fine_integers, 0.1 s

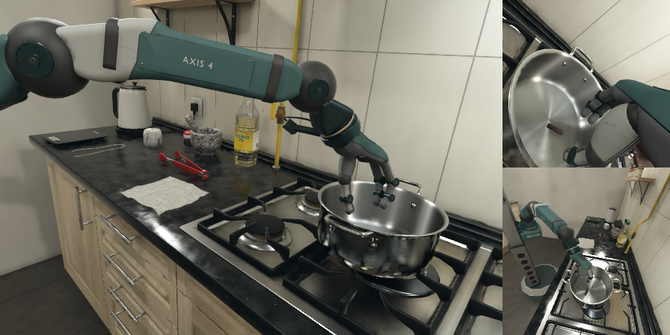R 179 -786 161, -15 -13 -98, 36 -93 6, 50, tips 15 15 125, 21 80 125, 4 79 125. Camera -336 -561 402, 94 -3 -34, -1 -100 6
17902,-78612,16104,29815,5554,-2688,4973,1525,1462,12455,2114,7953,12502,416,7919,12513

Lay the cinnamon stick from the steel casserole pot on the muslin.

17629,-79955,15858,29481,6042,-3226,4967,1521,1459,12451,2111,7910,12537,419,7899,12515
